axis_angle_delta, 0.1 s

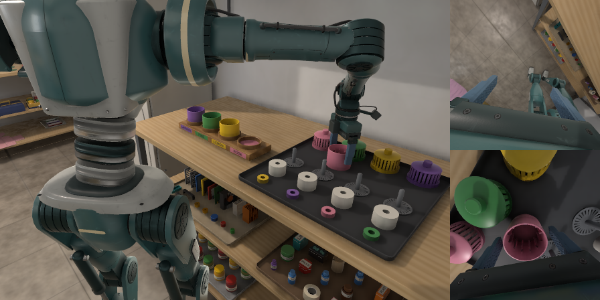R 329 -595 48, -1 0 -100, -96 -29 1, 95. L 302 284 257, 0 0 -100, 0 -100 0, 110. Base. Camera -576 -379 502, 88 16 -45, 16 -99 -2

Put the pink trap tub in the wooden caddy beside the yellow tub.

right position: -0.1 0.0 0.0; rotation: 0.97 -0.18 -0.16 0.4
left position: 0.0 0.0 0.0
base: 0.0 0.0 0.0
